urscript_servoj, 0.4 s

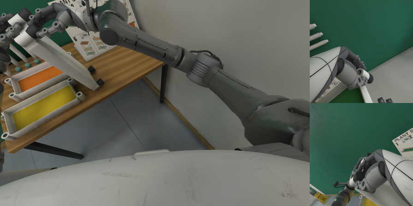R joints 61 10 -49 99 64 -31 78, 538 308 347, -53 83 -17, 84 54 8, 26, tips 15 28 134, 26 71 135, 7 70 135, -12 47 60. L joints 0 42 15 121 75 -16 73, 607 415 333, 51 -81 29, -83 -55 -10, 21, tips 15 -30 134, 26 -66 136, 6 -69 135, -11 -44 68. Torso joints 529. Base. Head -6 61. Camera 119 -4 589, 48 -5 -88, -10 -100 0
servoj([1.0653, 0.1769, -0.8557, 1.7291, 1.1154, -0.5482, 1.3573]) # right
rq_move(191) # right
set_thumb([0.015, 0.028, 0.134]) # right
set_index([0.026, 0.071, 0.135]) # right
set_middle([0.007, 0.070, 0.135]) # right
set_ring([-0.012, 0.047, 0.060]) # right
servoj([-0.0027, 0.7247, 0.2609, 2.1134, 1.3093, -0.2818, 1.2684]) # left
rq_move(204) # left
set_thumb([0.015, -0.030, 0.134]) # left
set_index([0.026, -0.066, 0.136]) # left
set_middle([0.006, -0.069, 0.135]) # left
set_ring([-0.011, -0.044, 0.068]) # left
set_torso([0.529])
set_base([0.000, 0.000, 0.0000])
set_head([-0.0989, 1.0695])

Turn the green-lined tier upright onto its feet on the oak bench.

servoj([1.0676, 0.1773, -0.8562, 1.7248, 1.1213, -0.5512, 1.3581]) # right
rq_move(189) # right
set_thumb([0.015, 0.027, 0.134]) # right
set_index([0.026, 0.072, 0.135]) # right
set_middle([0.007, 0.071, 0.135]) # right
servoj([-0.0035, 0.7258, 0.2604, 2.1126, 1.3115, -0.2806, 1.2667]) # left
rq_move(240) # left
set_thumb([0.016, -0.042, 0.131]) # left
set_index([0.024, -0.058, 0.133]) # left
set_middle([0.006, -0.063, 0.133]) # left
set_ring([-0.011, -0.044, 0.064]) # left
set_base([0.000, 0.000, -0.0004])
